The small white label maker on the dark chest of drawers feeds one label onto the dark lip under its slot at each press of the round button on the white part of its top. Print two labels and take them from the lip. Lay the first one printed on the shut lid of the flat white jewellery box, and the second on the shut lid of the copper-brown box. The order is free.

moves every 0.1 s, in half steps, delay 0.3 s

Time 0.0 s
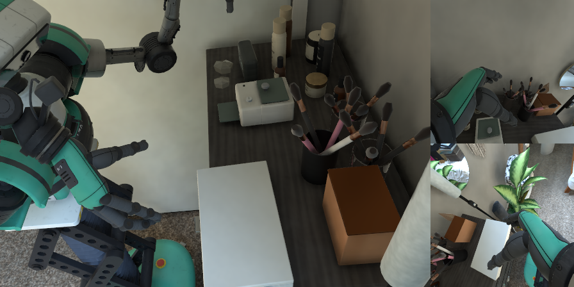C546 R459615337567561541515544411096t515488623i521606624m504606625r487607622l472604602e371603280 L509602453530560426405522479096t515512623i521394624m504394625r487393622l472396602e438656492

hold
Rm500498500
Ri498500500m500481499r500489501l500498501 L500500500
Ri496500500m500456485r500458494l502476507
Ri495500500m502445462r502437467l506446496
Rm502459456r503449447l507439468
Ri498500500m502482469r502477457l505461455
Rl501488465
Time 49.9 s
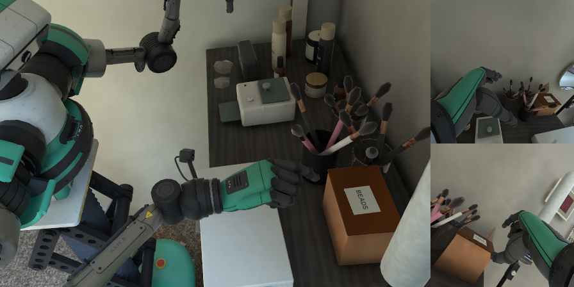C546 R519639344579561507561421505045t515506624i515588626m506544574r490540566l479539560e408629278 L509602453530560426405522479096t515512623i521394624m504394625r487393622l472396602e438656492

hold
hold
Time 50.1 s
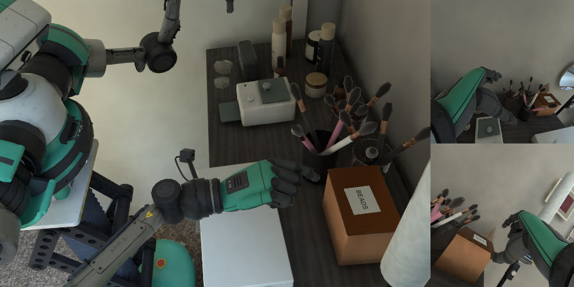C546 R519639344579561507561421505045t515506624i515588626m506544574r490540566l479539560e408629278 L510602453530560426405522479096t515512623i521394624m504394625r487393622l472396602e438656492

done
